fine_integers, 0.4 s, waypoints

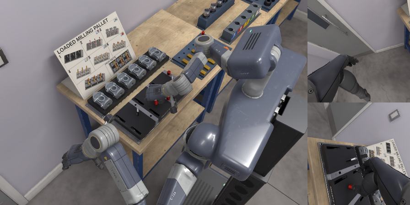R 418 -23 113, 16 -27 -95, 86 52 0, 24, tips 15 19 124, 15 74 125, 6 43 74, -10 40 66, -21 39 60. L 403 439 271, -13 7 -99, -93 -35 10, 96, tips 15 12 123, 21 -106 124, 4 -106 125, -13 -107 122, -28 -104 102. Base. Camera -4 662 1215, 31 -50 -81, -83 -56 3
41788,-2337,11325,14057,24888,-2290,2445,1474,1925,12408,1484,7411,12529,649,4329,7427,-992,3996,6572,-2129,3886,5971,40279,43906,27125,25484,-17824,-2319,9600,1509,1203,12308,2107,-10567,12423,400,-10621,12530,-1251,-10689,12155,-2811,-10438,10221,0,0,0

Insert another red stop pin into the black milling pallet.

42055,-4012,12026,8135,25177,-2156,2415,1483,1935,12409,1443,7386,12543,645,4330,7437,-994,3989,6493,-2103,3889,5986,40289,43936,27117,25492,-17826,-2326,9600,1509,1203,12308,2107,-10567,12423,400,-10620,12530,-1251,-10689,12155,-2811,-10438,10221,11,6,2
